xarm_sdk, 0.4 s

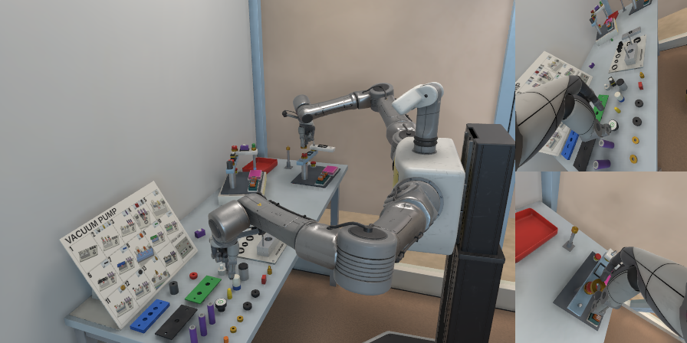R 551 -626 961, 1 18 -98, -10 -98 -18, 12, tips 17 31 122, 19 70 123, 7 49 67, -12 46 60. L 545 376 932, 0 0 -100, -59 81 0, 18, tips 15 -27 134, 17 -75 135, 7 -47 80, -11 -44 71. Base. Camera 145 1240 1583, 31 -88 -36, -95 -31 -5
right.set_servo_cartesian([550.8, -625.8, 961.3, -169.8, 0.5, -5.6])
right.set_gripper_position(97)
right.move_thumb(16.5, 31.5, 122.5)
right.move_index(18.8, 70.3, 122.9)
right.move_middle(6.8, 48.8, 67.4)
right.move_ring(-11.6, 46.3, 60.0)
left.set_servo_cartesian([544.8, 376.4, 931.8, 179.9, 0.2, -144.0])
left.set_gripper_position(146)
left.move_thumb(14.6, -26.8, 134.4)
left.move_index(16.7, -74.6, 135.3)
left.move_middle(6.9, -47.0, 79.7)
left.move_ring(-10.9, -43.8, 71.2)
base.move(0.0, 0.0, 0.0)

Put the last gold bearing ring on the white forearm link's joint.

right.set_servo_cartesian([534.3, -721.2, 975.3, -170.5, 0.2, -20.8])
right.set_gripper_position(0)
right.move_thumb(19.5, 41.5, 119.5)
right.move_index(18.8, 62.3, 120.9)
right.move_middle(6.8, 47.9, 68.0)
right.move_ring(-11.1, 45.9, 60.3)
left.set_servo_cartesian([544.9, 376.4, 932.1, 179.8, 0.2, -144.0])
left.set_gripper_position(149)
left.move_thumb(15.0, -26.8, 134.4)
left.move_index(16.7, -74.8, 136.0)
left.move_middle(6.9, -47.1, 80.0)
left.move_ring(-11.0, -43.7, 71.3)
base.move(0.1, 0.0, 0.0)
